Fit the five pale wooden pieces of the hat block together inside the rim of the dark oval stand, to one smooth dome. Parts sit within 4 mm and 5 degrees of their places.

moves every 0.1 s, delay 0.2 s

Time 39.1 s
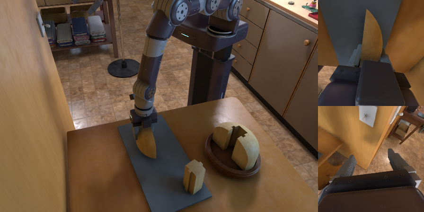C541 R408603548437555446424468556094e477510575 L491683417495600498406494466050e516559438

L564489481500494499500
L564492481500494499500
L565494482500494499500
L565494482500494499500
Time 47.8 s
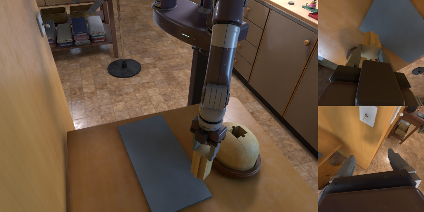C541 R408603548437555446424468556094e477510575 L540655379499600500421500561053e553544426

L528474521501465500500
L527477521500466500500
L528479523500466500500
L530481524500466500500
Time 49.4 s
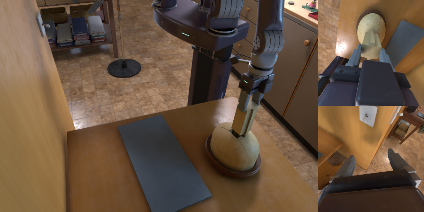C541 R408603548437555446424468556094e477511575 L577636406500600499414499450053e573520444

L499503501
L499504501
L499504502
L499504502
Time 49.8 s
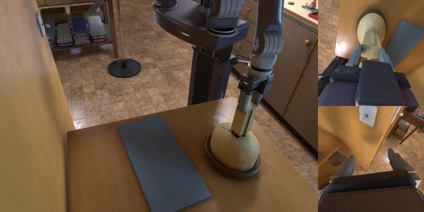C541 R408603548437555446424468556094e477511575 L576638406500600499414500450053e573521444

L499504502500499500500
L499504501
L499504501
L500504501
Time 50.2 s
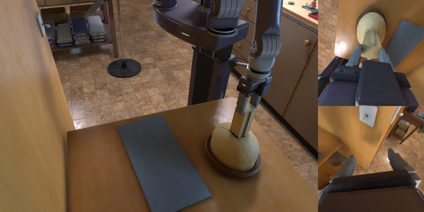C541 R408603548437555446424468556094e477511575 L576640407500600499414500449053e573522442

L501504501
L501503500
L500503500
L500501501500500500500
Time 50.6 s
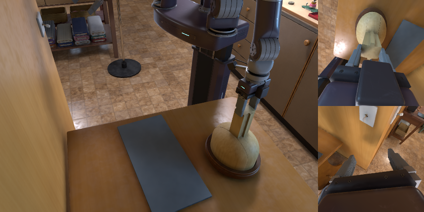C541 R408603548437555446424468556094e477511575 L576642407500600499414499449053e573523441

hold
hold
hold
L500508501
L500518501
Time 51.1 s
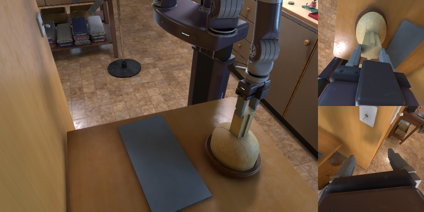C541 R408603548437555446424468556094e477511575 L576643407500600500414500449053e573524441

L501525500
L501526500
L500527501
L500527501
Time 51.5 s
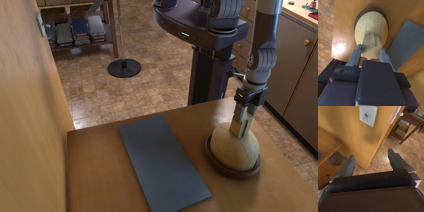C541 R408603548437555446424468556094e477511575 L576651407500600500414500449053e574528436

L500524501
L500520501
L500515501
L500511501
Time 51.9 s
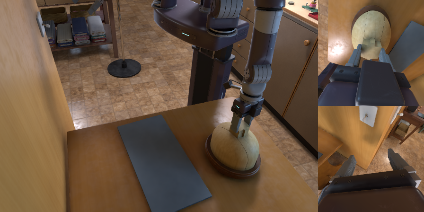C541 R408603548437555446424468556094e477511575 L576663407500600500414500449053e574539429

L500508501
L500506501
L501503501
hold
